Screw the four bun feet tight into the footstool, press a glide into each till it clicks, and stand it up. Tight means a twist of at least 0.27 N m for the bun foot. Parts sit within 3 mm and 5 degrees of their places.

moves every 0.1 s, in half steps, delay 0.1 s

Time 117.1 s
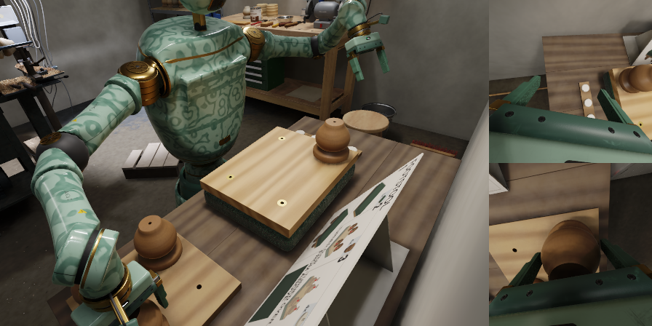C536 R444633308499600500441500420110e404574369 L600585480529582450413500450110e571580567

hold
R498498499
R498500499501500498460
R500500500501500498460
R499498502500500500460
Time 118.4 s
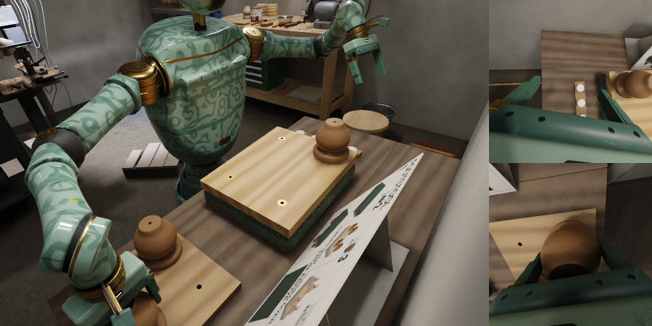C536 R443621308500600500448500415096e403569368 L595586473529586458421496438110e574579556

R513386517499448502500 L458506448510472516500e519462435
R531398533500442500500 L456506448509470518500e516458432
R555434556500446500500 L457506446509472518500e512458430
R574468575500450500500 L457506446510472516500e507458427
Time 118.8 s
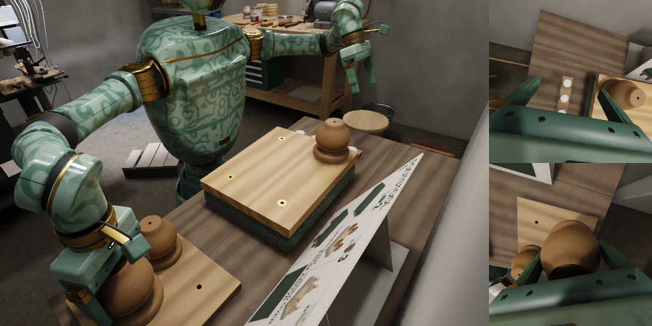C536 R450601315500600499485499401096e403561368 L585588461526592471438493422110e578570541

R582492584502456501500 L456506448510472516500e502460429
R583502586502458501500 L456504448507472517500e497462432
R585506587500458500500 L454504447507472517500e492464428
R587504588500460500500 L454504447510472516500e488466429
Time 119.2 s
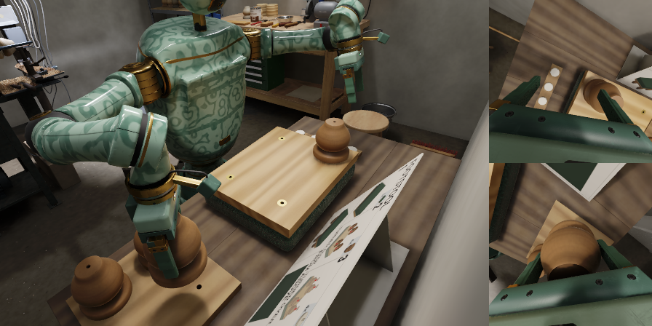C536 R469601332500600499518499402096e407562367 L576589449519597483457492410110e577561525

R585504587502460501500 L455506445510472516500e483470429
R585504587503460499500 L455504445507472517500e480478428
R585506587501460498500 L454504447507472517500e477490429
R581506586500460500500 L454504447508472515500
